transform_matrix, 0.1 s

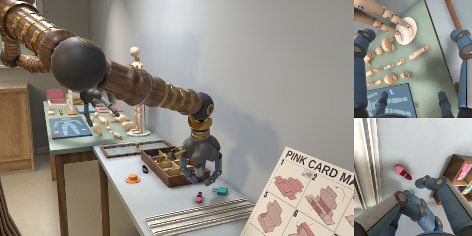R 679 -332 63, 13 26 -96, 49 82 29, 0, tips 0 35 114, 20 0 179, 0 -8 139, -20 0 179. L 447 466 180, 52 35 -78, 45 -89 -10, 195, tips 0 110 179, 110 0 179, 0 -110 179, -110 0 179. Base. Camera 278 -1301 500, 30 93 -21, 95 -31 0
right matrix: -0.859 0.494 0.132 0.679 0.511 0.819 0.263 -0.332 0.022 0.293 -0.956 0.063; gripper: 0.000; thumb: 0.000 0.035 0.114; index: 0.020 0.000 0.179; middle: 0.000 -0.008 0.139; ring: -0.020 0.000 0.179
left matrix: 0.727 0.451 0.517 0.447 0.300 -0.887 0.351 0.466 0.617 -0.101 -0.780 0.180; gripper: 0.195; thumb: 0.000 0.110 0.179; index: 0.110 0.000 0.179; middle: 0.000 -0.110 0.179; ring: -0.110 0.000 0.179
base: 0.000 0.000 0.000

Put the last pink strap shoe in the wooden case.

right matrix: -0.859 0.494 0.132 0.676 0.511 0.819 0.263 -0.336 0.022 0.293 -0.956 0.054; thumb: 0.000 0.034 0.121; index: 0.019 0.000 0.179; middle: 0.000 -0.016 0.128
left matrix: 0.727 0.451 0.518 0.447 0.300 -0.887 0.352 0.466 0.618 -0.101 -0.780 0.180
